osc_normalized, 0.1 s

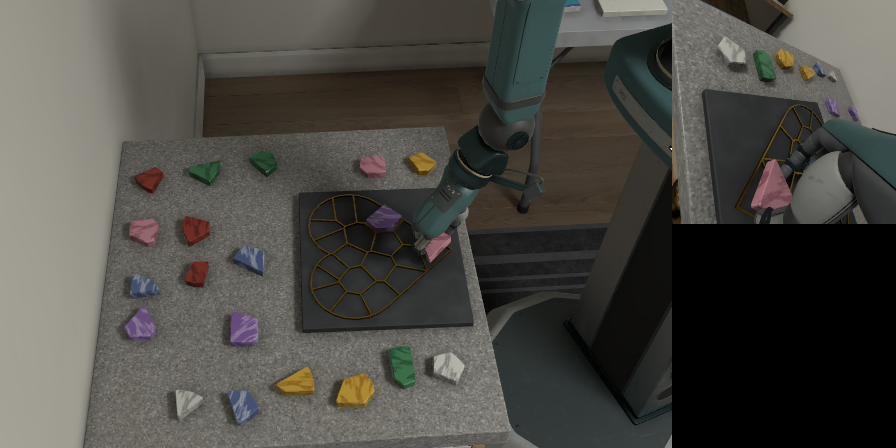R 430 -34 51, -11 -23 -97, 96 23 -16, 24, tips 16 19 124, 15 72 125, 6 44 63. Base. Camera 887 651 1063, -25 -59 -77, -92 39 0

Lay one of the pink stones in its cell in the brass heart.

[0.000, 0.001, -0.023, 0.000, 0.000, 0.000, 0.83, 0.000, 0.000, 0.000, 0.000, 0.000, 0.000, 0.000, 0.000, 0.000, 0.000, 0.000, 0.000]
